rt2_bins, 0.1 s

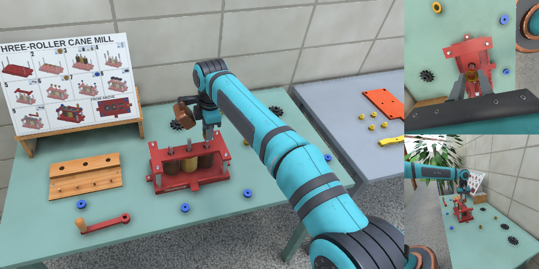R 610 -173 188, 0 0 -100, -91 42 0, 29. Camera 127 289 869, 51 -47 -72, -65 -76 4

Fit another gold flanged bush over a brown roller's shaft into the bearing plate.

0 128 128 123 128 128 128 253
